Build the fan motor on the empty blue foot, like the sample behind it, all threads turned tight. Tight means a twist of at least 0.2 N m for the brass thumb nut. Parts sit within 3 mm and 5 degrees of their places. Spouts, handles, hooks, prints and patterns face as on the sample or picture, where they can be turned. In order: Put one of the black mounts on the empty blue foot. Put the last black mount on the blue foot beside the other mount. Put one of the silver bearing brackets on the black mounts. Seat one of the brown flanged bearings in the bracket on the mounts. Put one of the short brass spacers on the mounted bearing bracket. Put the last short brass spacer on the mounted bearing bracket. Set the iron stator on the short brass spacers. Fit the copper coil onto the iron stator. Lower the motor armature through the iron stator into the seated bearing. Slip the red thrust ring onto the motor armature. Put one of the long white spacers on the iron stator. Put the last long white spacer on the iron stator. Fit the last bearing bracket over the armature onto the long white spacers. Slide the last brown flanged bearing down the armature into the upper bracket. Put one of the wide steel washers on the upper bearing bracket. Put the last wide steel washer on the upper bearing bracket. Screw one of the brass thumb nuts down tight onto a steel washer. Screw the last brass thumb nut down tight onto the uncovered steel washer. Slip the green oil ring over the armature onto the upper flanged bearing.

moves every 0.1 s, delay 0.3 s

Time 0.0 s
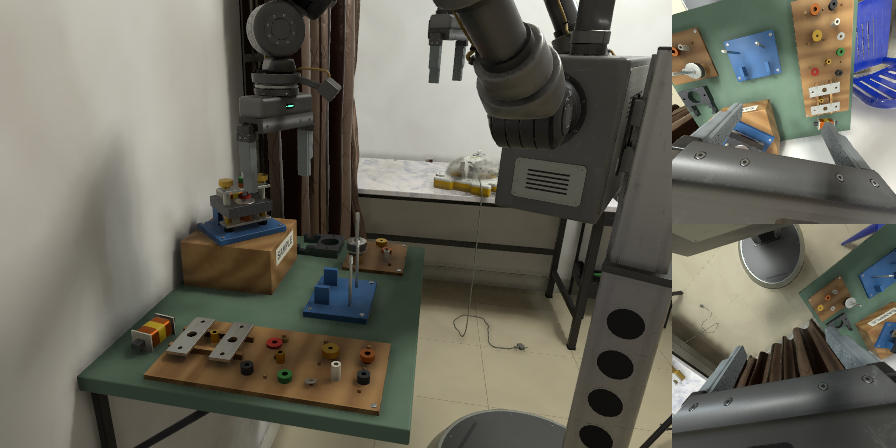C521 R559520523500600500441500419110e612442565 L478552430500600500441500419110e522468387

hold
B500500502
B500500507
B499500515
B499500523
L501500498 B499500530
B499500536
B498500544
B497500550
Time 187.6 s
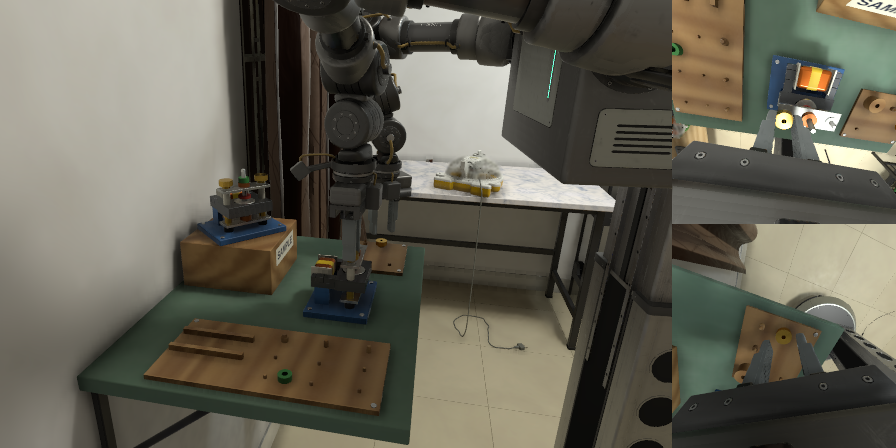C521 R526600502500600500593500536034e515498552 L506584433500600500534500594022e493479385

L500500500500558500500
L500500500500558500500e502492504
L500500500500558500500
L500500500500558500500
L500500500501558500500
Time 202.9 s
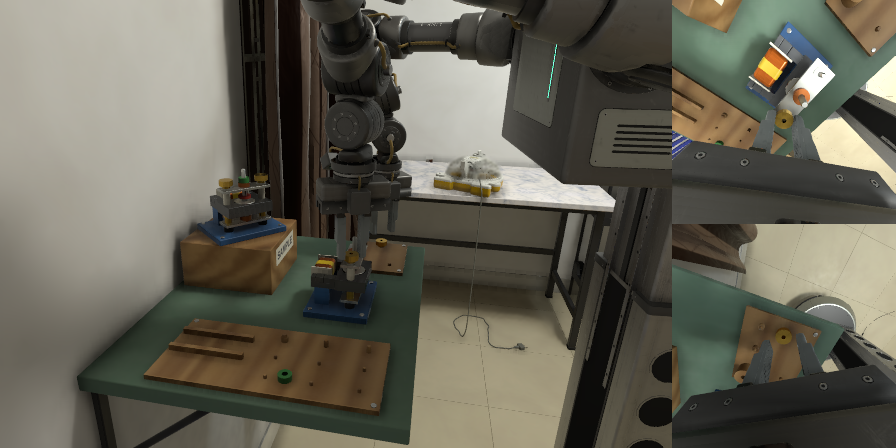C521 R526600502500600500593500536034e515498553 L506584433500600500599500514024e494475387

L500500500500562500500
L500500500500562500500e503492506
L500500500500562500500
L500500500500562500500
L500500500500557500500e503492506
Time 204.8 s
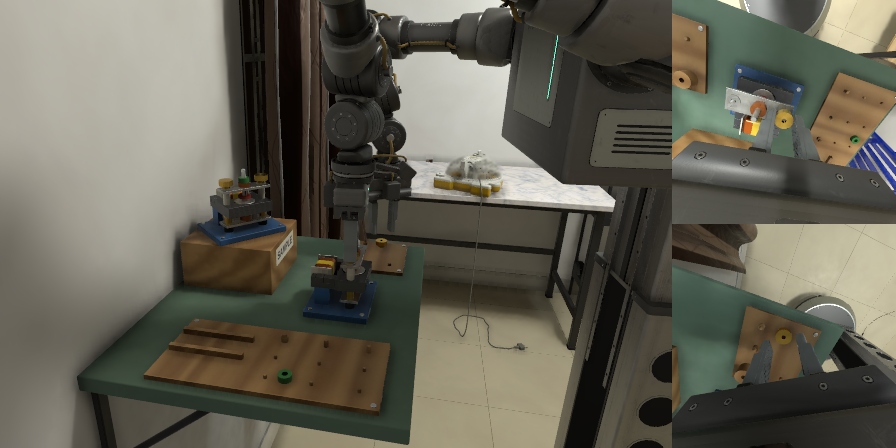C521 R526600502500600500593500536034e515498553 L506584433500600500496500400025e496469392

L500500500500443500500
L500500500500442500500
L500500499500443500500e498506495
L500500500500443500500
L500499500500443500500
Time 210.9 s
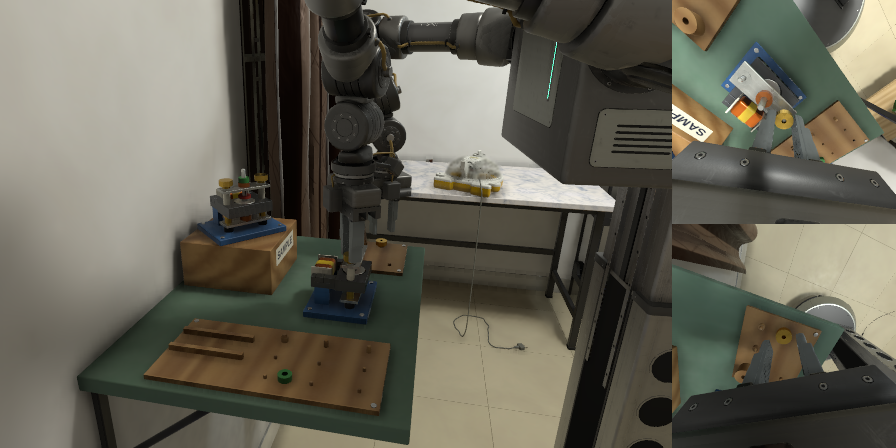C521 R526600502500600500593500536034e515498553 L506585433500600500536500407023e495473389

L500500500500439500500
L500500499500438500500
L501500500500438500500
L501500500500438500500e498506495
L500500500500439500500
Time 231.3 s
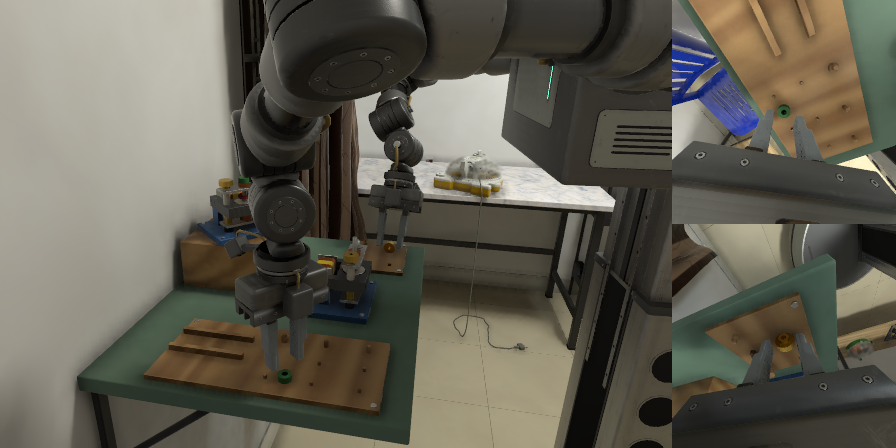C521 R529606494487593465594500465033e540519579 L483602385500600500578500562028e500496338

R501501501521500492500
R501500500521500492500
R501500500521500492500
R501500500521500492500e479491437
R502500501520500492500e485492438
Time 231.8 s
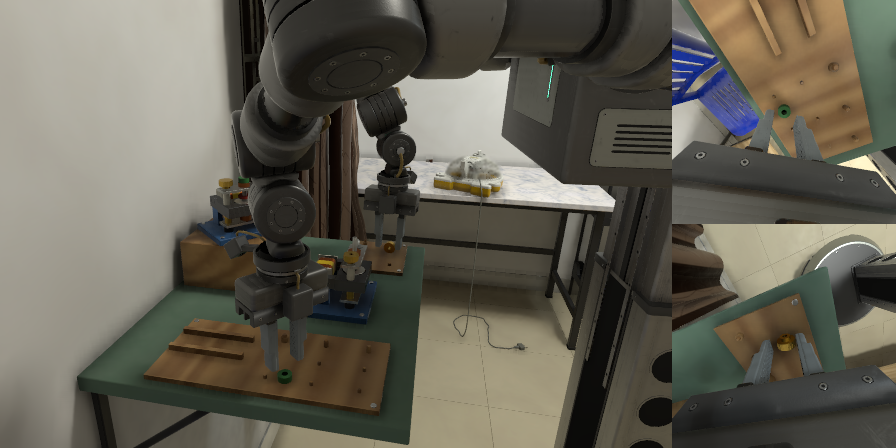C521 R529606495499600499594500466033e514509549 L483602385500600500578500562028e500496338

R501500501520500492500e489491437
R501500500520500492500e493492437
R501501500521500493500e497495435
R500501501520500493500
R500500501520500493500
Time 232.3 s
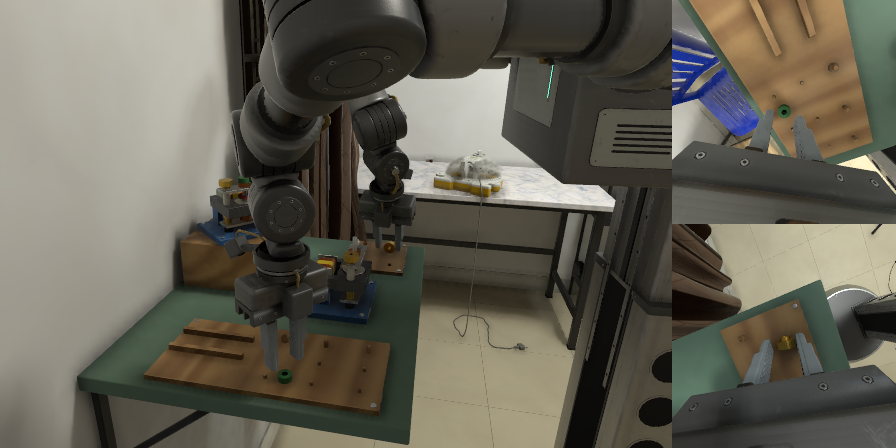C521 R529606495512594533594500466033e504504519 L483602385500600500578500562028e500496338

R500500501518500493500e507515457
R501501501516500494500
R500501500511500496500
R501501499507500498500
hold
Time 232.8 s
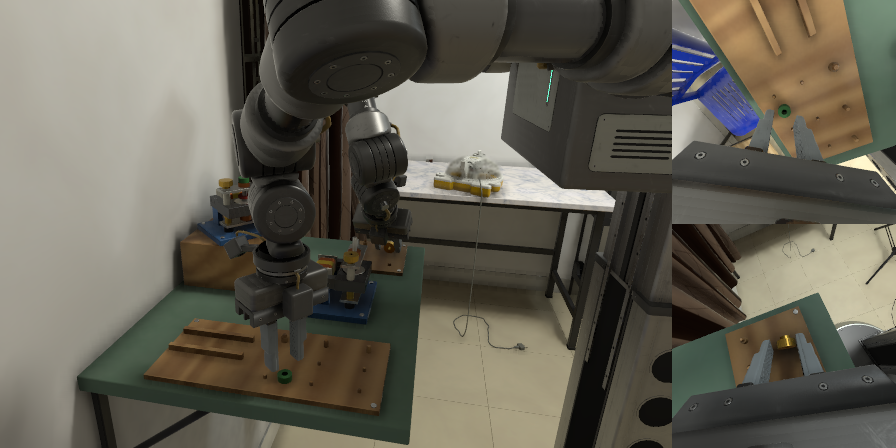C521 R529606495522576561594500466033e505507493 L483601385500600500578500562028e500497338

hold
hold
hold
hold
R500500501
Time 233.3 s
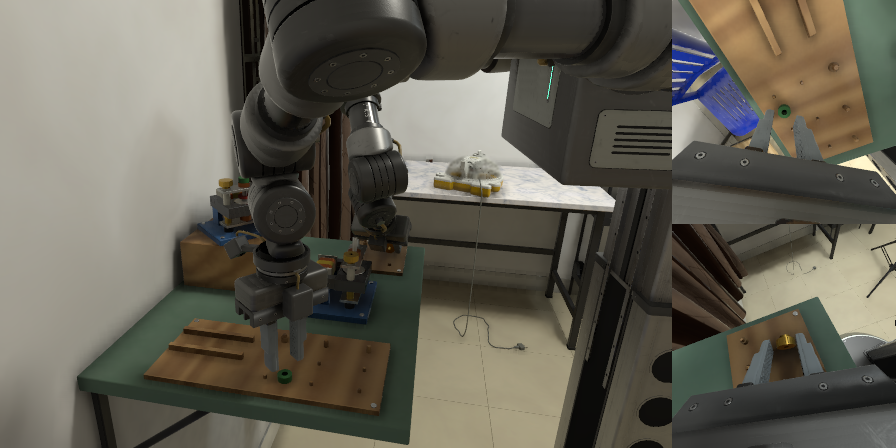C521 R530607495525570567594500465033e507511485 L483602385500600500578500562028e500496338

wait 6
R501500500
R501500499500500499483
hold
R501500500500500500500
hold
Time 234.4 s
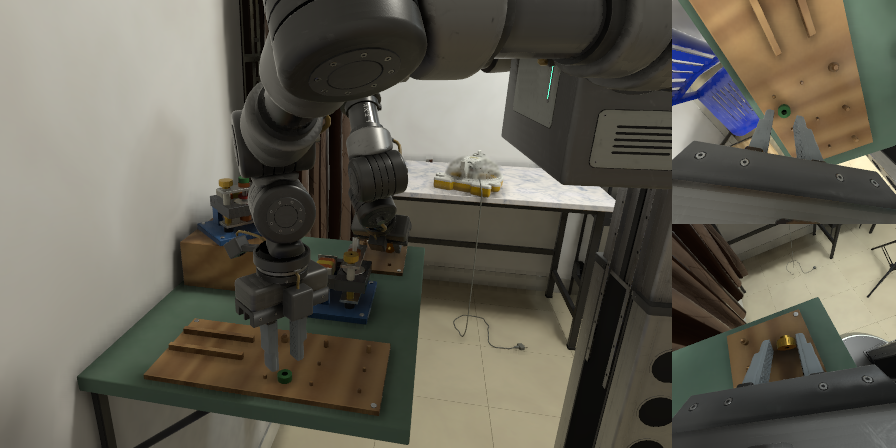C521 R530607495524570567594500466033e507510485 L483602385500600500578500562028e500496338

hold
R500500500
hold
R500500500500500500490
hold
hold
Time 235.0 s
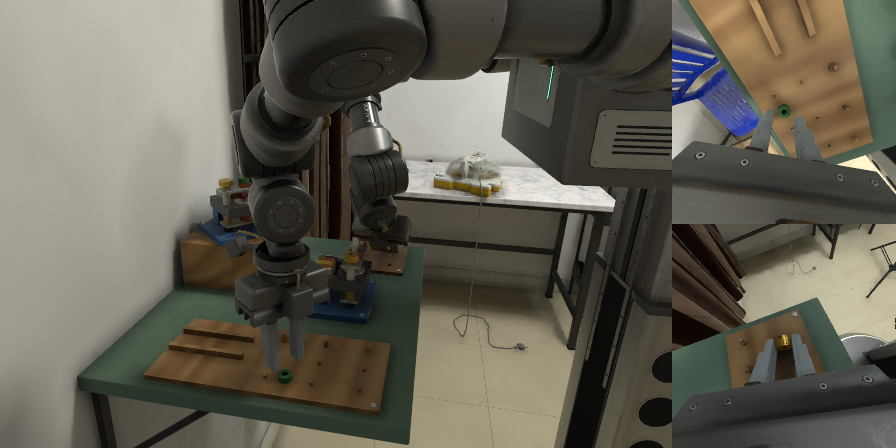C521 R530607495525570567594500466022e507511485 L483602385500600500578500562028e500496338

hold
R500497500499500500500e499494498
R500494500498500501500e499486499
R500494500495500502500
R500497500491500503500
R500500500487500505500
R500500500483500506500
R500500500481500506500
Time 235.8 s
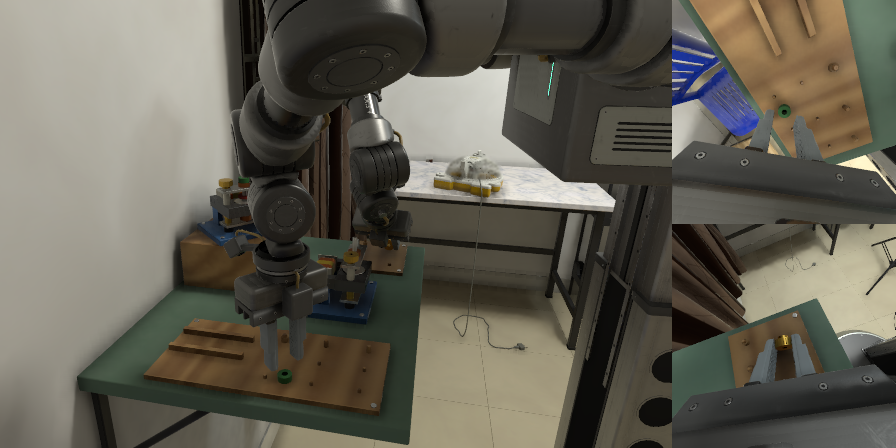C521 R530605495523573564594500466022e507507485 L483602385500600500578500562028e500496338

R500499500481500506500
R500499499481501507500
R500499499481501507500
R500500499481500507500e504500553
R500500500482500507500e507507558
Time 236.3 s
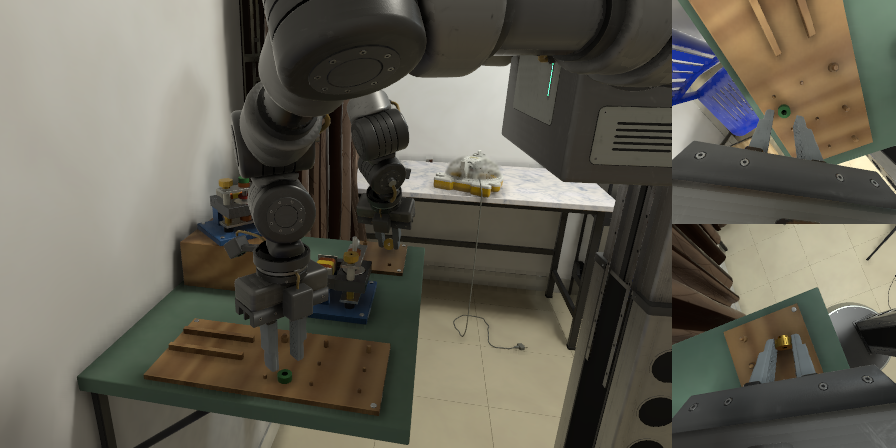C521 R530605495515590541594500466022e504500504 L483602385500600500578500562028e500496338

R500500500482500507500e512515563
R500499500481500506500
R501501500481500506500
R500500500481500507500
R500500499482500507500
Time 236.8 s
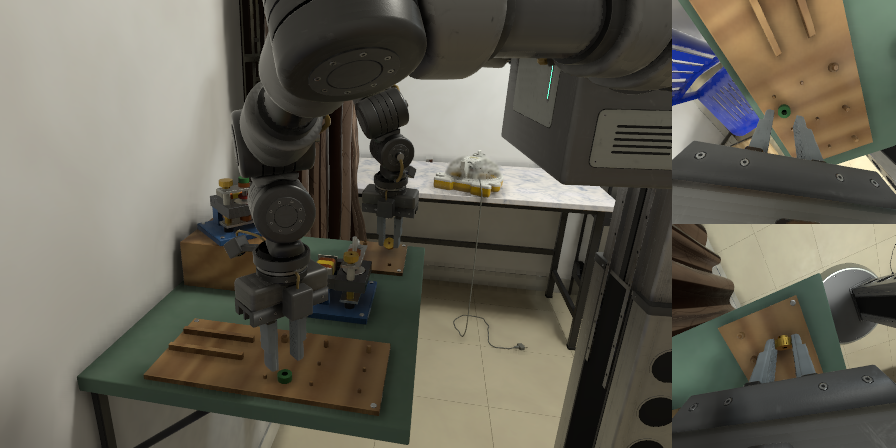C521 R530605494504599510594500465022e506501530 L483602385500600500578500562028e500496338

R500500499481500507500
R501501499481500507500
R501500500481500507500
R501500500481500507500
R500500499481500507500
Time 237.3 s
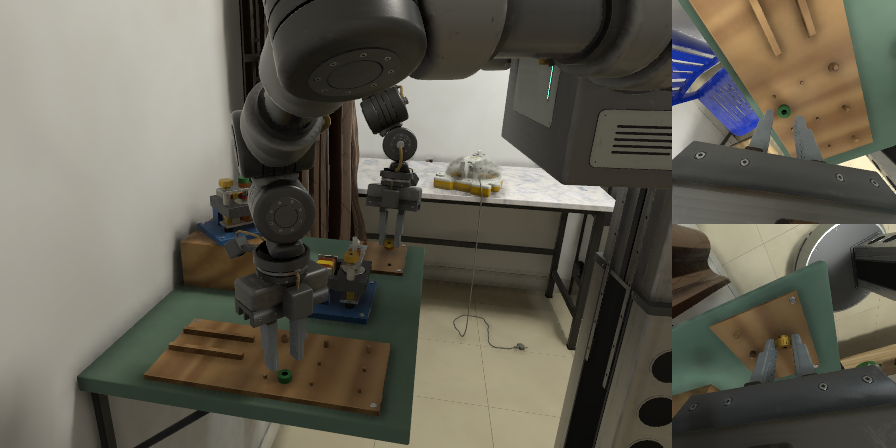C521 R530605494494598482594500466022e520508560 L483602385500600500578500562028e500496338

R500501499481500507500
R499500499481500507500
R500501499483500506500
R500500499485500506500e531508513
R500500499489500504500
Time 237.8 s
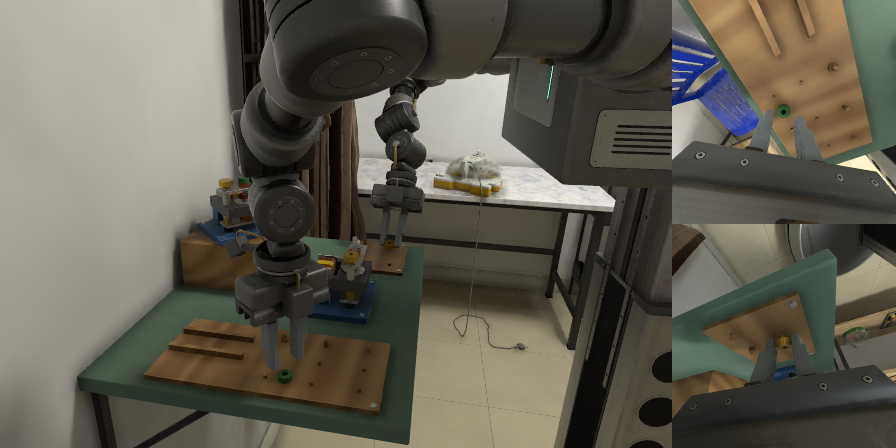C521 R530605494482585450594500465022e547519585 L483602385500600500578500562028e500496338

R500499500493500503500
R500500499
hold
hold
hold
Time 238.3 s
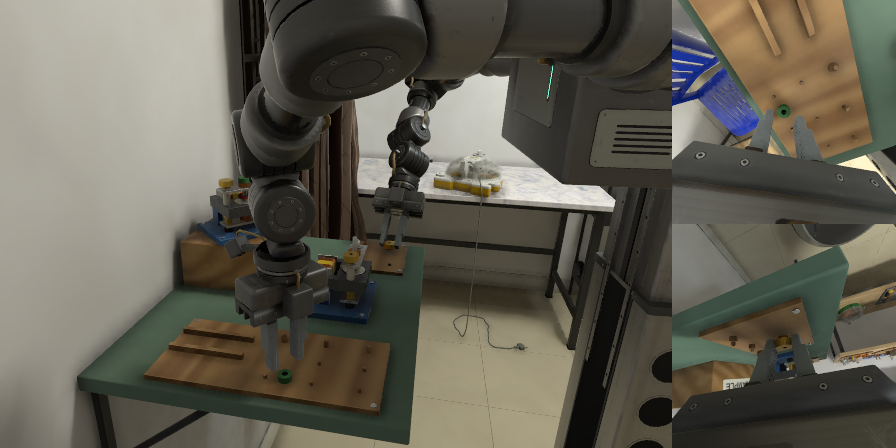C521 R529605494476572435594500465022e562523591 L483602385500600500578500562028e500496338

hold
hold
hold
R501500499
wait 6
R500501500
R500503500
R500504500
R500504500
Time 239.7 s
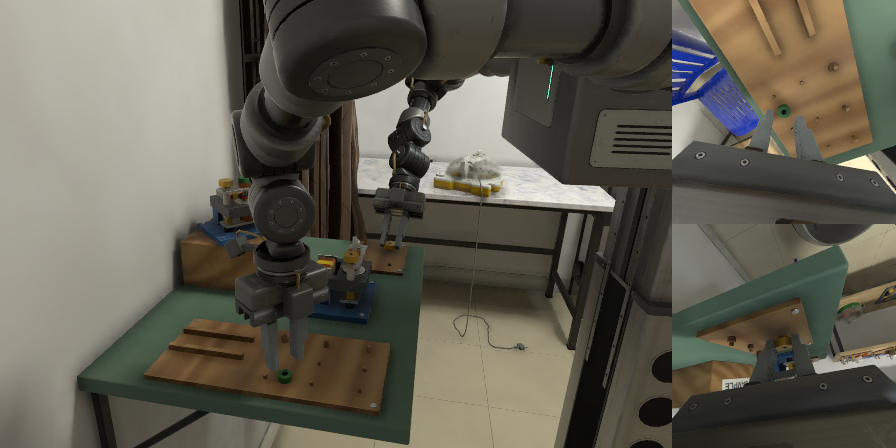C521 R530605493476572435594500465022e562524591 L483602385500600500578500562028e500496338

hold
R500501500500500500512
hold
hold
hold
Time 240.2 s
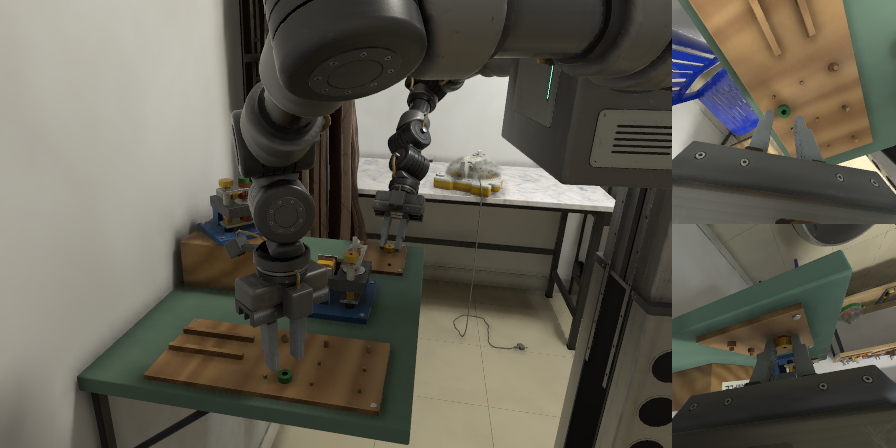C521 R530607493476572435594500465022e562525591 L483602385500600500578500562028e500496338

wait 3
R500499500502500499500
R500499501504499498500
R500498500508499497500
R501498500512499495500
R500497499515499494500
R500497500517499494500
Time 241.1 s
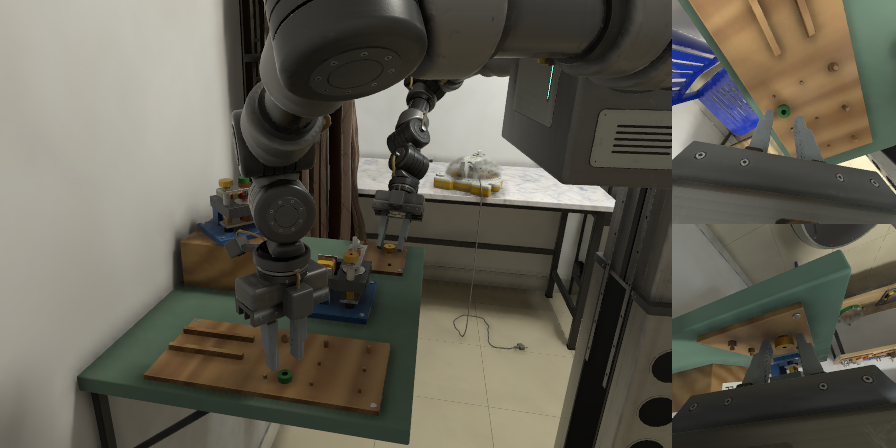C521 R529607494476573436594500465034e561524591 L483602385500600500578500562028e500496338

R500497500518499494500
R500497501519499494500
R500497501519499494500
R500496501519500494500e442473446
R501496500519500493500e445473440
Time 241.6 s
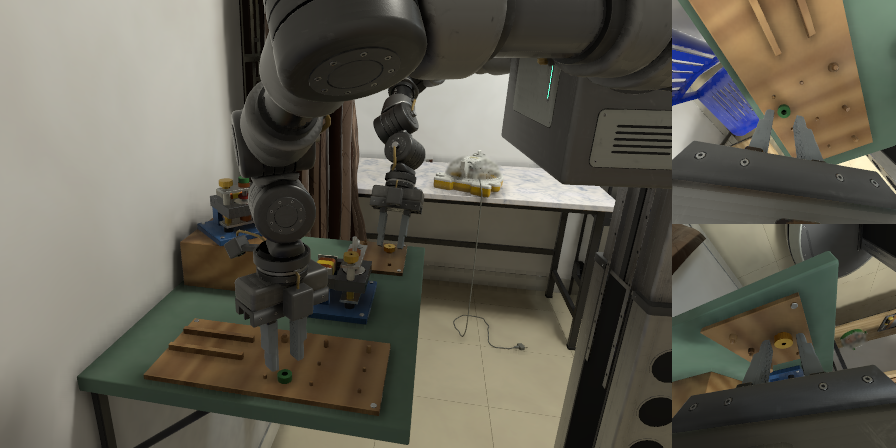C521 R530605494485588456594500467034e544518583 L483602385500600500578500562028e500496338

R500496501519499493500e452474438
R500498501517499494500e463480444
R500497501514500496500
R501498501509500497500
R501499501506500498500
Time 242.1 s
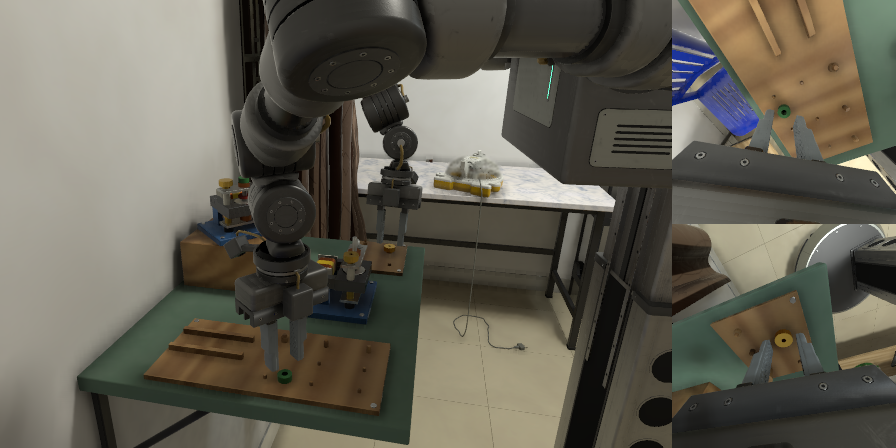C521 R530604494495599485595500468034e518507558 L483602385500600500578500562028e500496338

hold
hold
hold
hold
hold
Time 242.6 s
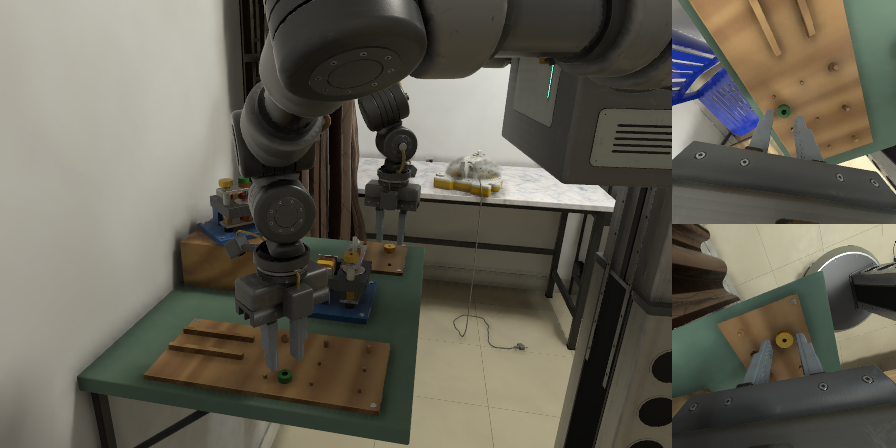C521 R530603494500600500595500468034e510502543 L483602385500600500578500562028e500496338

hold
R501504500
R501508499
R501510499
R500509499
hold
R500502500
hold
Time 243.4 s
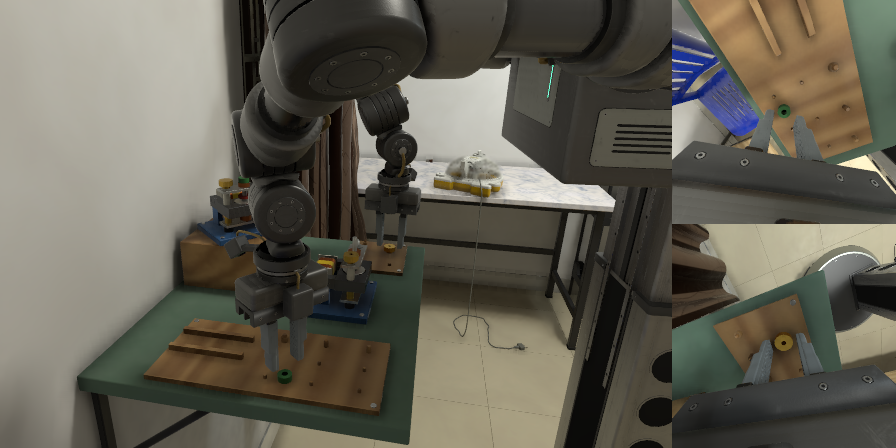C521 R530605494500600500595500468034e510505543 L483602385500600500578500562028e500496338

R500500500500500500482
hold
hold
hold
hold
hold
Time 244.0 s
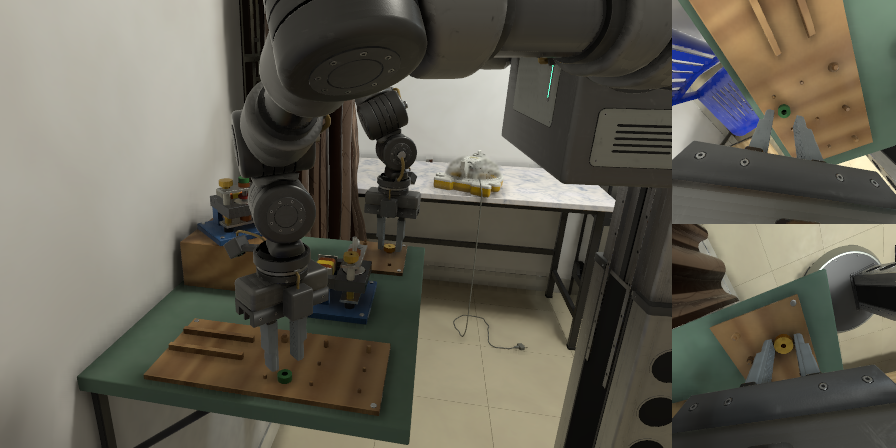C521 R530607494500600500595500468023e511506543 L483602385500600500578500562028e500496338

hold
R500500500500500500490
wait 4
R500492500
R499484499
R496471491
R492464481
R486462467e489460465
R481467457
R478471450
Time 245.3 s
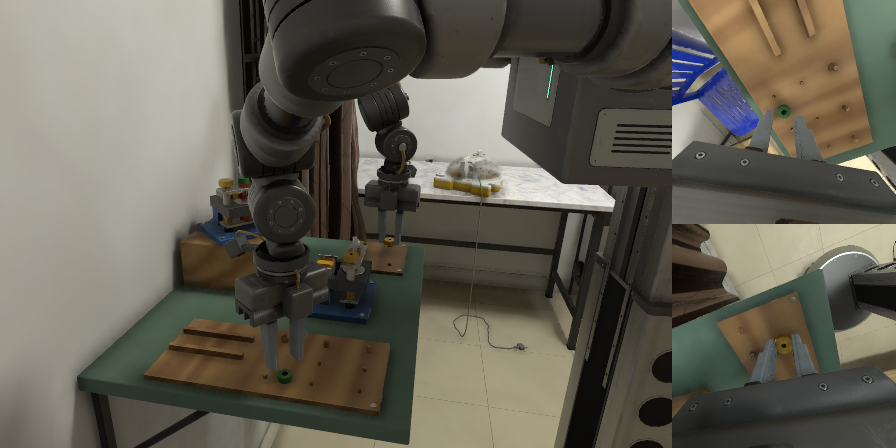C521 R529601493500600500595500468022e510501542 L483602385500600500578500562028e500496338

R477473449
R477474450500499500500
R478474451
R480476455
R483479460e502484468
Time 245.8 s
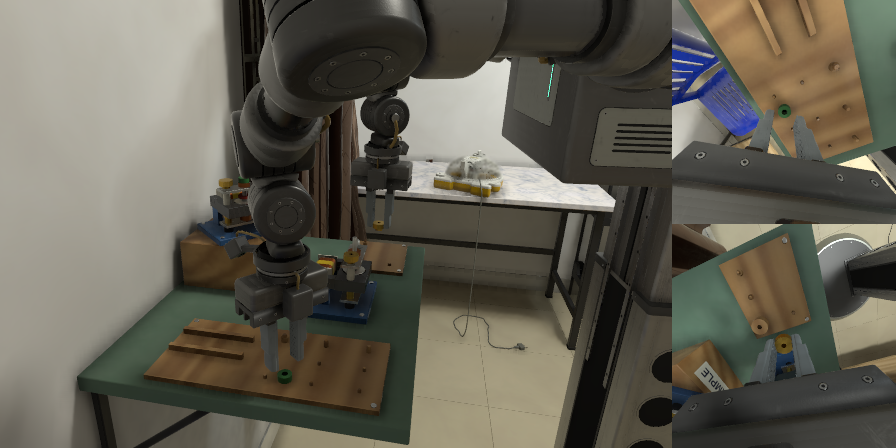C521 R520585473500600500595500468022e505485523 L483602385500600500578500562028e500496338

R487485471e502488478
R492492483e502493486
R496496493
hold
hold
